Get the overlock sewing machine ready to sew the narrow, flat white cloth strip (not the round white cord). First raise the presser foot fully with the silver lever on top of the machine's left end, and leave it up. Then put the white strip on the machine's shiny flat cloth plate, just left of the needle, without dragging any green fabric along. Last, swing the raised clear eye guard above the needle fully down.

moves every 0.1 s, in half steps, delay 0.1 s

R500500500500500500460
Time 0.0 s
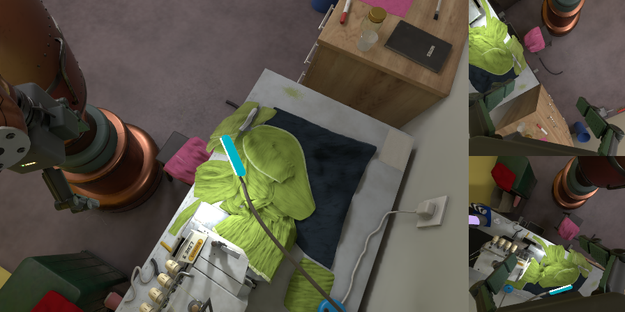C570 R436617284500600500472500596138e386582220 L498599410500600500472500596138e414549436

R511506494499504496460
R526514485499510488460e492516493
R547526473497520480460e486522491 L498500501
R565536464497526470460
R578544457497532465460
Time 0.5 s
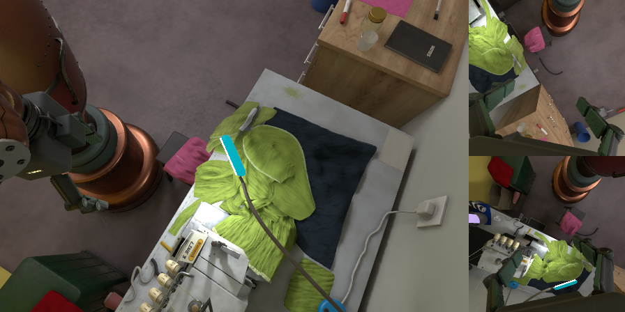C570 R440620282507600499478503598114e385583219 L498599410500600500472500596138e414549436

R584546452497534462460e473532487
R587548450496536461460e479536488
R587548450496536461460
R589548452495536459460
R589546452495534459463
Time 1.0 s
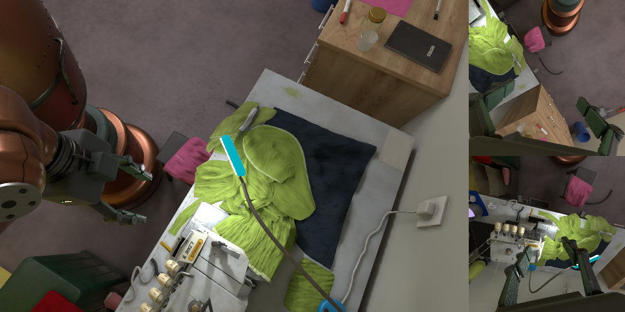C570 R458630272530595492504508600068e381589217 L498599410500600500471500596138e414549436

R589546452495534459500e492526493
R587546450496534461500e499524496
R589548449496536461500
R591552448496536461500
R595560447496534461500
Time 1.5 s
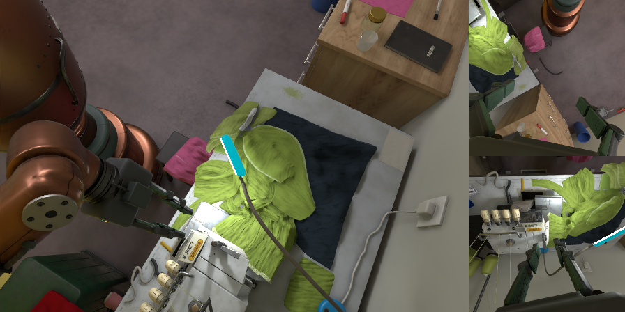C570 R476640262551583478530506595036e380593216 L498599410500600500471500596138e414549436

R598570445497528465500
R595574447497522472500
R584574452499514481500
R569566462
R553556471
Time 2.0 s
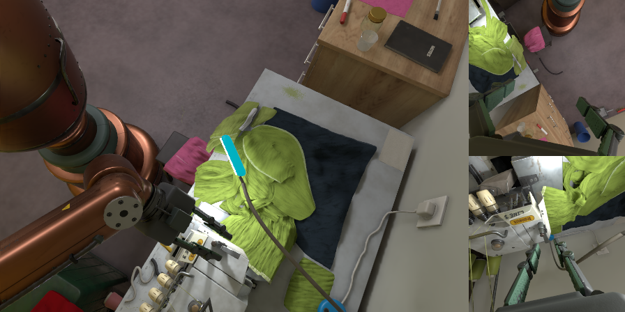C570 R495654251561572467547501588036e388588219 L498599410500600500471500596138e414549436

R539542479
R526530485
R516518491
hold
hold
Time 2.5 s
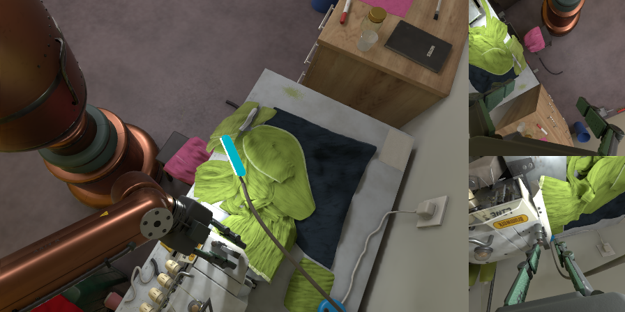C570 R502662247562571466548500588036e395583222 L498599410500600500471500596138e414549436

R500500500500500500471
hold
hold
hold
hold
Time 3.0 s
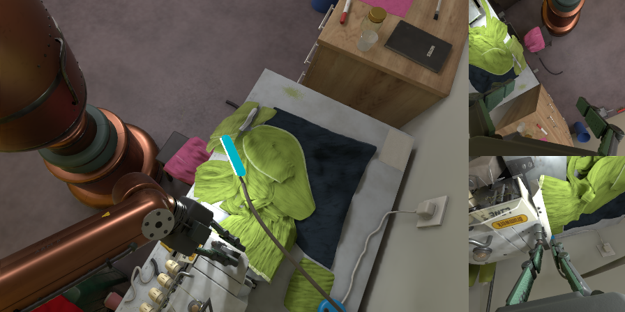C570 R502662247562571466548500588019e395583223 L498599410500600500471500596138e414549436

hold
hold
hold
hold
hold
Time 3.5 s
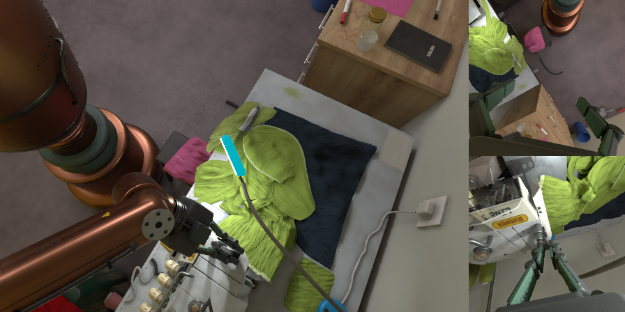C570 R502662247562571466548500588014e395583223 L498599410500600500471500596138e414549436

hold
hold
R500498503
R498498504
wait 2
R494492505496500495500
R490484507493500488500
R483476510490500483500 L498498501
R476470515489500478500
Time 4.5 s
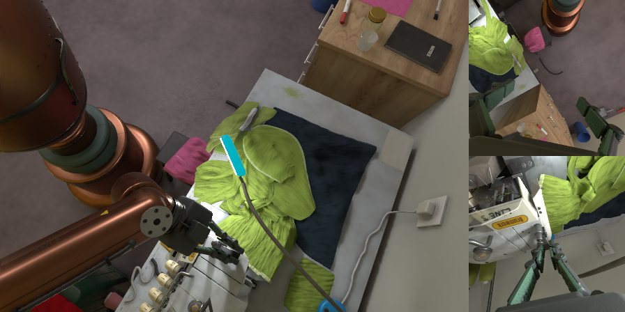C570 R502662247564569465548500588013e395584222 L498600410500600500471500596138e414549436

R467470519488502477500
R464476522488500477500
R465484521492500483500
R469490518
R476494515
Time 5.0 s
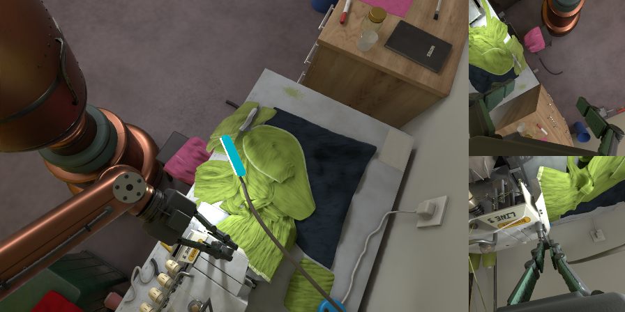C570 R498657250575553460547501588013e391587220 L498599410500600500472500596138e414549436

R481498511504502502516
hold
hold
hold
hold
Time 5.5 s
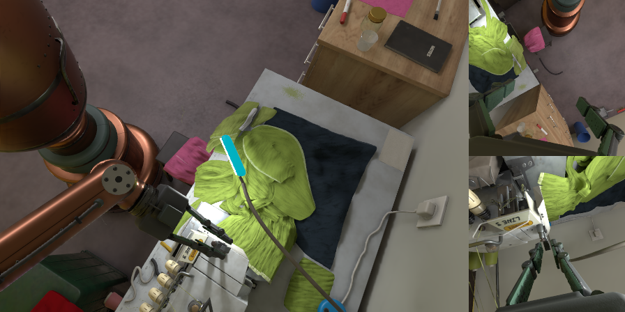C570 R494656251575552459547500588027e390588219 L498599410500600500471500596138e414549436

hold
hold
hold
Re498512497
Re495524494
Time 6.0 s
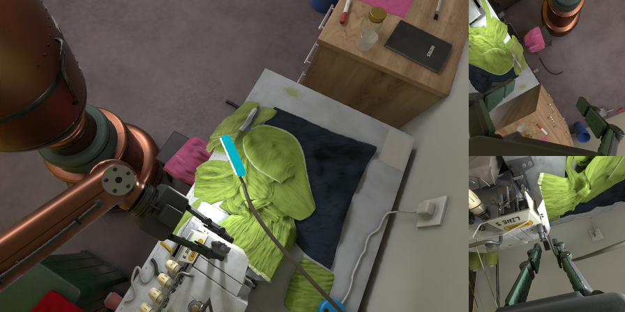C570 R495656251575553460548500588030e390588219 L498599410500600500471500596138e414549436

Re489538488
Re489550488
Re485560486
Re486568488
Re484574489
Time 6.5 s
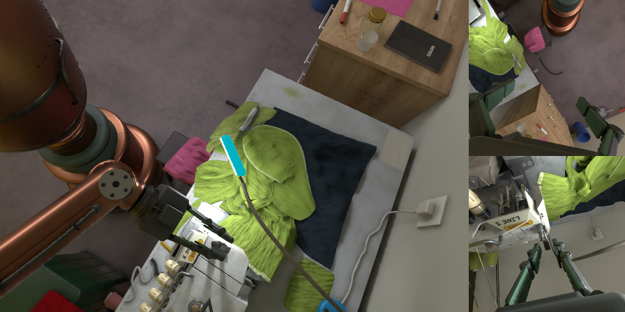C570 R495656251575553459548500588030e388595218 L498599410500600500471500596138e414549436

Re486582491
Re484586495
Re483592498
R498496501502500503497e488580501
R498482504506500511500e504540505
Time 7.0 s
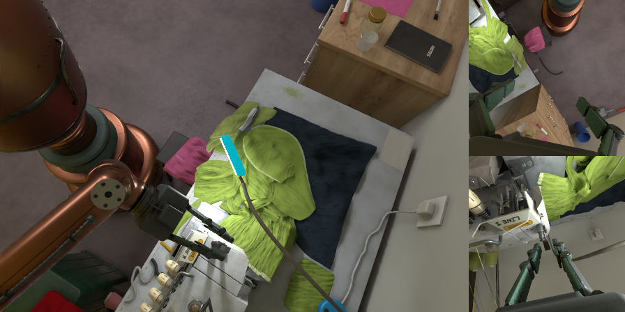C570 R495656251574553460548500588030e385611216 L498599410500600500471500596138e414550436

R494472509513502520500e518498504
R493458518517502530500e530470503
R489454528523504535500e543450508
R481458541527506537500
R474470556530510537500
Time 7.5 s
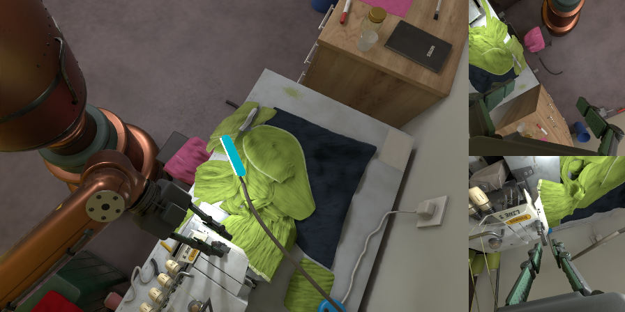C570 R494651253566566464549499587027e388613217 L498599410500600500471500596138e414549436

R470486577532514536500
R466498585529516533500
R465508583526518525500
R470516577521518519500e543424528
R472520570519518516500e541462522
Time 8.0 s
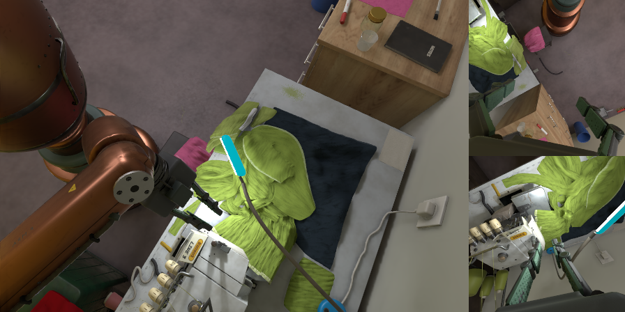C570 R488648268545586475557495582027e399597221 L498599410500600500471500596138e414549436

R475526573521520515500e554520520
R476532582522524513500
R475540593522526513500
R477548607520530513500
R478554618520534513500e598588555
